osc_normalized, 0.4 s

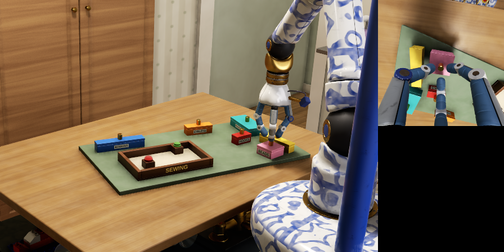R 417 -202 75, 0 0 -100, 37 93 0, 25, tips 0 -21 147, 18 10 147, -18 10 146. Base. Camera -575 1094 720, 66 -65 -37, -69 -72 4

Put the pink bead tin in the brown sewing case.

[-0.002, 0.001, -0.092, 0.000, 0.000, 0.000, 0.82, 0.000, 0.029, -0.002, -0.024, -0.016, 0.000, 0.021, -0.014, -0.002, 0.000, 0.000, 0.000]
